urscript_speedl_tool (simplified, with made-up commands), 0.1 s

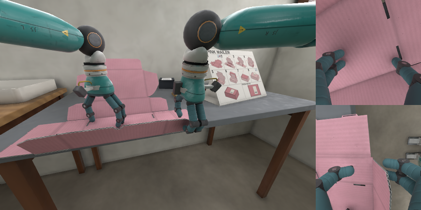R 79 176 309, -4 98 17, 25 17 -95, 48, tips 0 -33 130, 12 32 130, -12 32 130. L -178 184 345, 1 100 1, -97 1 22, 90, tips 0 54 146, 12 -53 147, -12 -53 147. Base. Camera 203, 0 35 93, 100 0 0

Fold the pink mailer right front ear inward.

right: speedl(in_tool([-0.004, -0.089, -0.003, -0.22, 0.03, 0.00]), a=5)
right: rq_move(160)
right: set_thumb([0.000, 0.000, 0.000])
right: set_index([0.000, 0.000, 0.000])
right: set_middle([0.000, 0.000, 0.000])
left: speedl(in_tool([0.000, 0.000, 0.000, 0.00, 0.00, 0.00]), a=5)
left: rq_move(103)
left: set_thumb([0.000, 0.000, 0.000])
left: set_index([0.000, 0.000, 0.000])
left: set_middle([0.000, 0.000, 0.000])
set_base([0.000, 0.000, 0.00])
